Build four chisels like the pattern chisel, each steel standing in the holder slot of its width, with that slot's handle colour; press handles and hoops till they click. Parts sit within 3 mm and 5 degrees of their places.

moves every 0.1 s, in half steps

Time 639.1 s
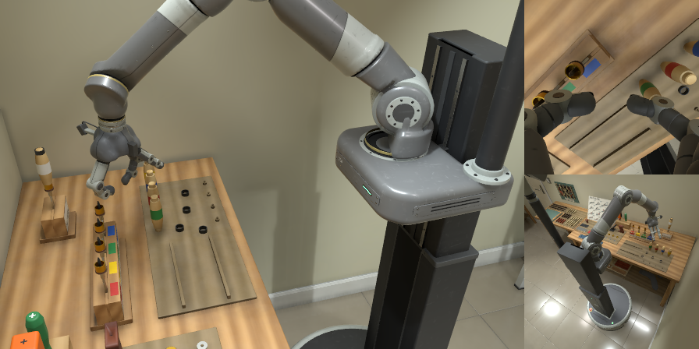C532 R416675503491599506548499588033t500471658i530623658m500527661r470625657e501548498

R567528556492500489500i500501499
R563538551493500489500
R556540544495500489500
R546536535
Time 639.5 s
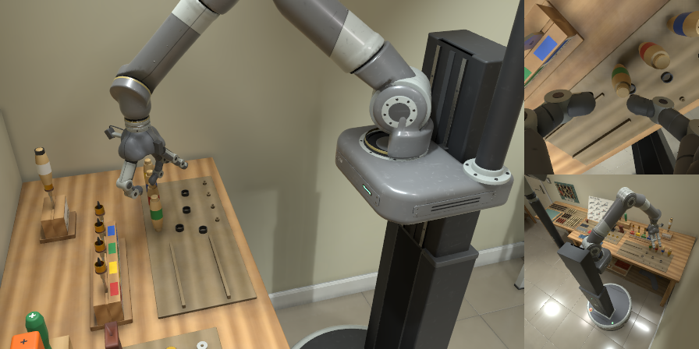C532 R431684515500600501547500588033t500470658i530625657m500527661r470624657e503547507

R531528523
R517514510
hold
hold
hold
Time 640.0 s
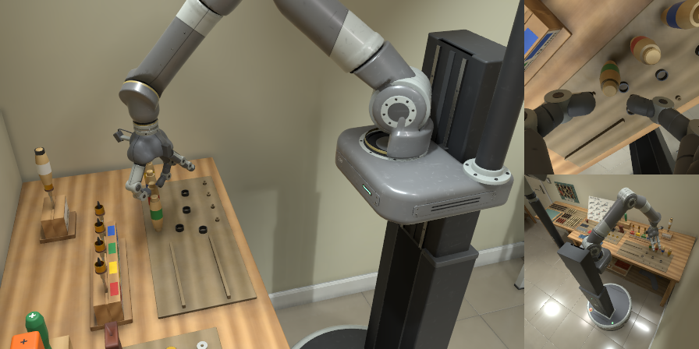C532 R434687517500600501548500588033t500470658i530625657m500527661r470624657e503547509

R498514502500502500500
R498528500
R500538500
R500536500
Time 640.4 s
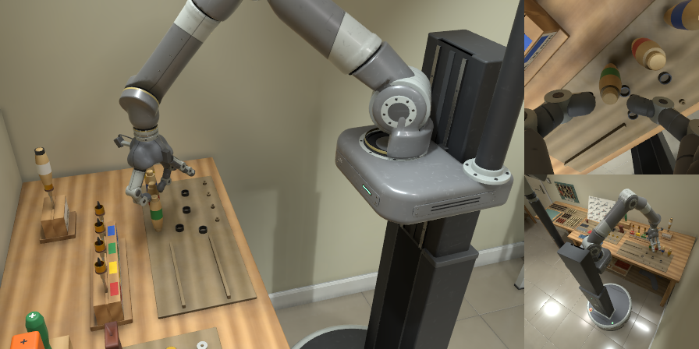C532 R434692517500600501548499588033t500470658i530625657m500527661r470624657e501551509

R500530500500500500500
R500524500e491518509
R500516500
R500510500
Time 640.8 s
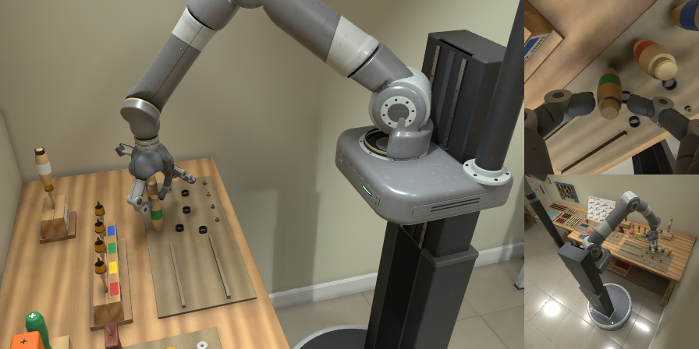C532 R434698517500600501548499588033t500470658i530625657m500527661r470624657e499554510

hold
hold
hold
hold
Rt500505500m500494499
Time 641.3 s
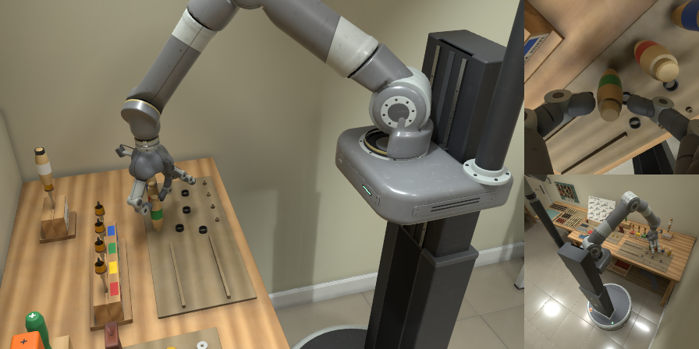C532 R434698517500600501548499588033t500470658i530625657m500527661r470624657e498555510

hold
Rt500505500m500495500
Rt500503500m500495500
Rt500502498i500499501m500493497
Rt500511494i500495505m500480488r500497503
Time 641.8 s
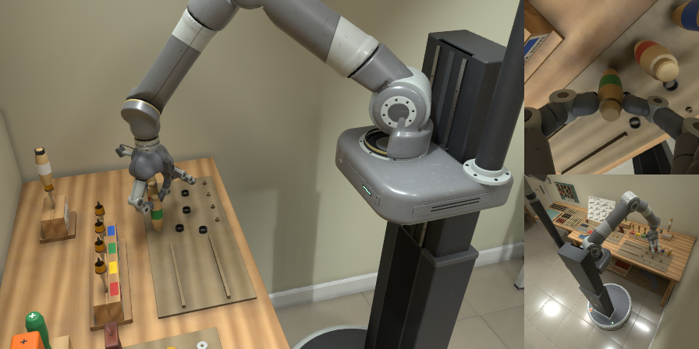C532 R434698517500600501548499588023t500475658i530624657m500521660r470624657e498554510

Rt500519488i500493506m500469478r500493506
Rt500522487i500492507m500466476r500491508
R500496500t500524486i500491507m500464475r500492506
R500492500i500493505r500491506
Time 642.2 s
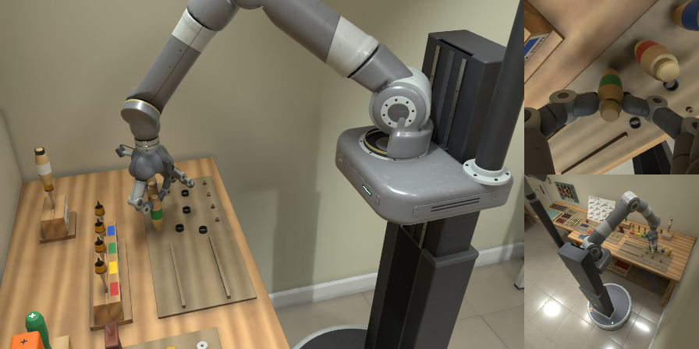C532 R434698517500600501548500588022t500475658i530615665m500520660r470615665e499554510

R500484500i500494504r500494504
R502476500
R502470500i500496503m500464473r500502499
R500464500i500495503
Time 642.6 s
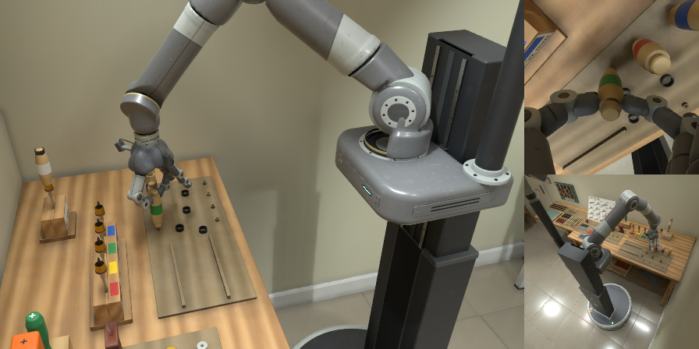C532 R434694517500600501548500588021t500476658i530609670m500521661r470605672e501551510

R499460496i500496502
R494460487i500499500
R488454474i500498501
R479442461i500495502
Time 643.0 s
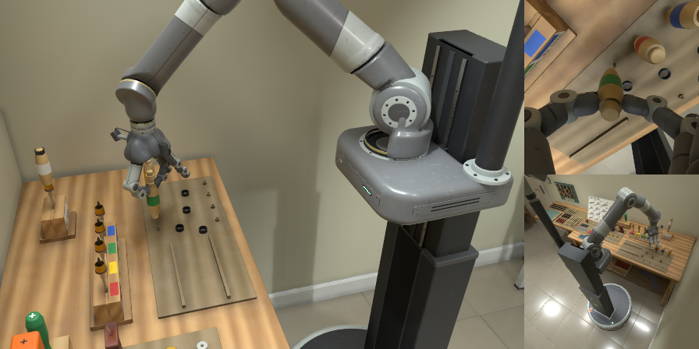C532 R432684514500600501548500587021t500475658i530605672m500521660r470607671e504547507

R475432452
R473430446i500496502e512480475
R472432441i500495502
R468434441
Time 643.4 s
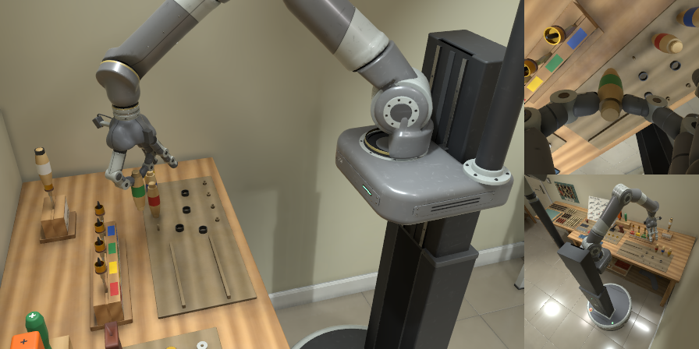C532 R426669503500600501548499587021t500475658i530598675m500521660r470607671e507542501

R467438437
R465444432
R463452430
R464464428
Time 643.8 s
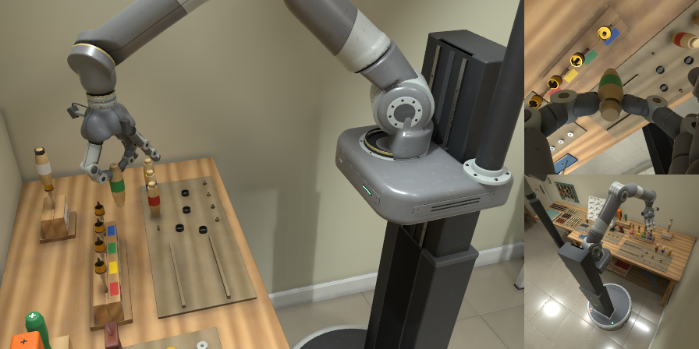C532 R419656488500600501548499588021t500475658i530595676m500521660r470607671e506541493

R467484437
R475502452
R484510471
R494506487
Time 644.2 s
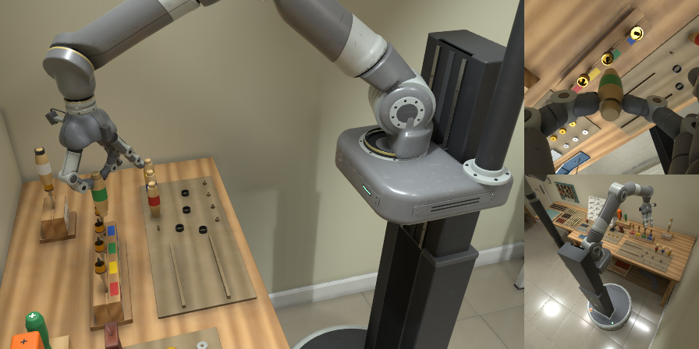C532 R413655477501600501548499588021t500475658i530595676m500521660r470607671e502545488

R500500498
hold
hold
R485504504500500498500
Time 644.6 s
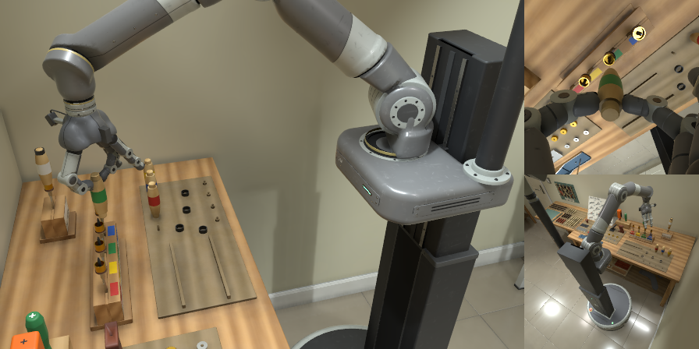C532 R413655476500600501548499587021t500475658i530595676m500521660r470607671e502545488

R473508506
R479512505
R493510503
R502508500
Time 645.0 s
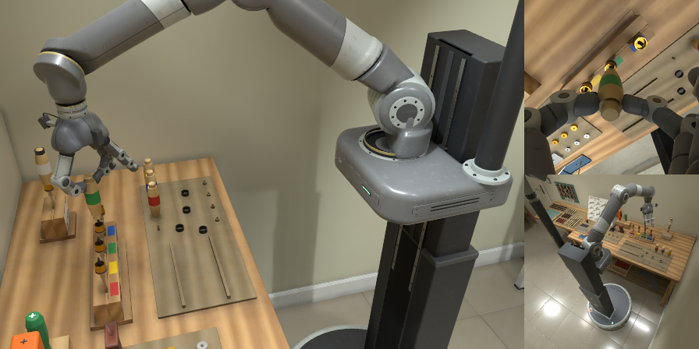C532 R409657478501600501548499588021t500475658i530595676m500521660r470607671e499550488

R502508498
R500512498
R498514498
R498512498
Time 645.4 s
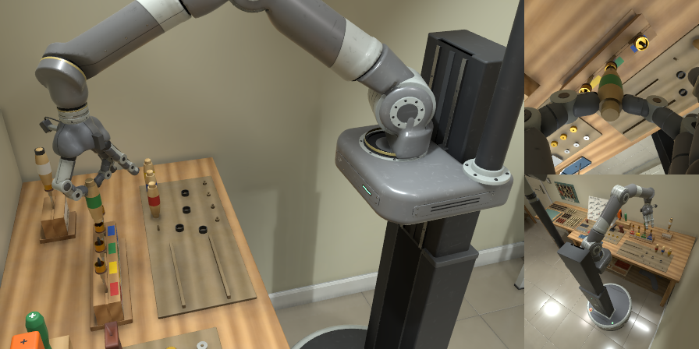C532 R409659477501600501548499587021t500475658i530595676m500521660r470607671e498550487

R501512496
R500512498e495506507
R500512498
R500510500
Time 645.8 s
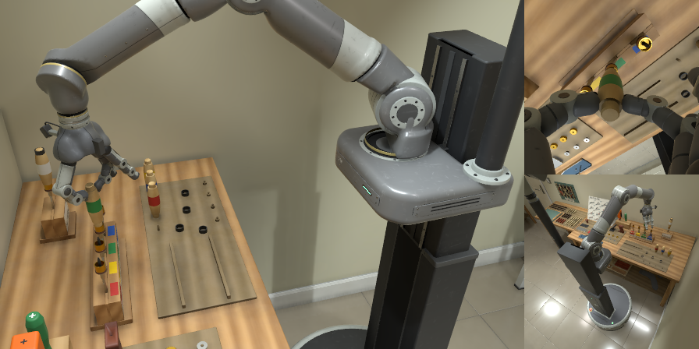C532 R409662477501600501548499587021t500476658i530595676m500521660r470607671e497552488

R502512500
hold
R500512500
hold
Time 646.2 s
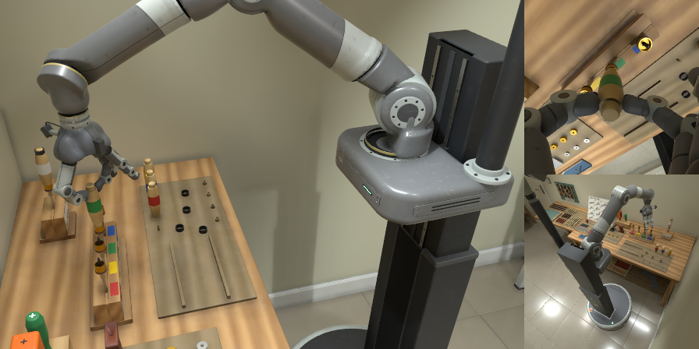C532 R409662477501600501549499587021t500476658i530595676m500521660r470607671e497552488

R500512500
R500510502
R499502504
R497494506
R497492506
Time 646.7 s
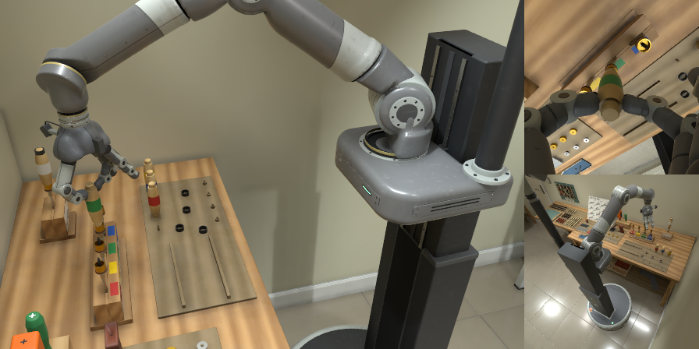C532 R409662477501600501548499588021t500476658i530595676m500521660r470607671e497552488

R499496504
R502504500
R502510500
R500510500
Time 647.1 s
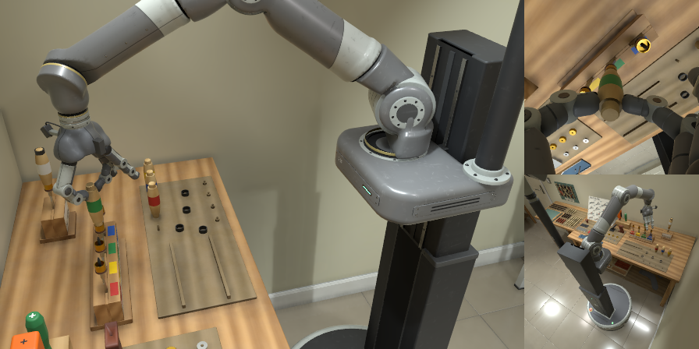C532 R409662478501600501548499587021t500476658i530595676m500521660r470607671e497552488

R500508500
R500506500
hold
hold
hold
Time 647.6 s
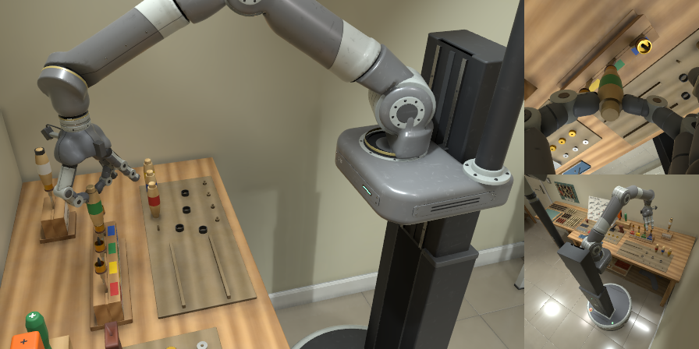C532 R409664478501600501548499587021t500476658i530595676m500521660r470607671e497552488

R502506500
R502514498
R502520498
R502526498
